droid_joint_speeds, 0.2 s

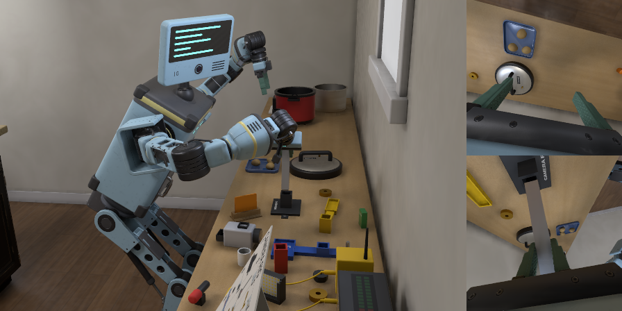R joints 132 55 -87 95 133 -72 -53, 531 -189 198, -1 71 -70, -100 -2 0, 24. L joints 161 63 -84 113 -65 112 -124, 404 318 309, 21 -1 -98, -1 100 -1, 110. Torso joints 345. Base. Camera 669 -1886 792, -17 93 -33, 98 17 -3

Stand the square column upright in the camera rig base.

[-0.13, -0.04, 0.01, -0.01, -0.01, 0.12, -0.10, 0.88, 0.00, 0.00, 0.00, 0.00, 0.00, 0.00, 0.00, 0.00, 0.000, 0.000, 0.000, 0.00]
